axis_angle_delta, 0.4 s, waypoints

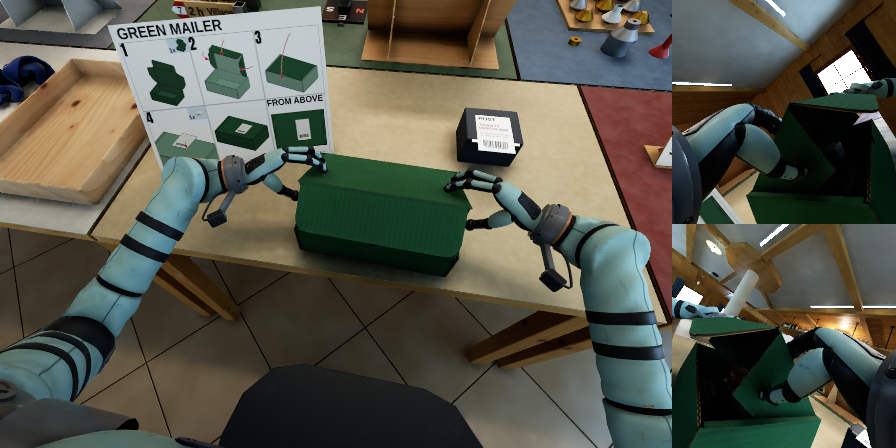R 463 -116 140, 16 79 -59, 49 45 75, 52, tips 14 7 105, 18 72 106, 3 72 105. L 471 132 140, 10 -81 -58, -46 48 -75, 52, tips 13 -7 105, 18 -72 106, 3 -71 106. Base. Head 11 50. Camera 140 15 558, 51 12 -85, 19 -98 -3

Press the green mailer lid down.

right position: -0.1 0.0 -0.2; rotation: 0.19 -0.98 0.00 0.4; gripper: 5.2; thumb: 0.0 0.1 0.0; index: 0.0 0.0 -0.1
left position: -0.1 -0.1 -0.2; rotation: -0.16 -0.97 -0.18 0.3; gripper: 5.1; thumb: 0.1 0.0 0.0; index: 0.0 0.1 -0.1; middle: 0.0 0.0 0.0
base: 0.0 0.0 0.0
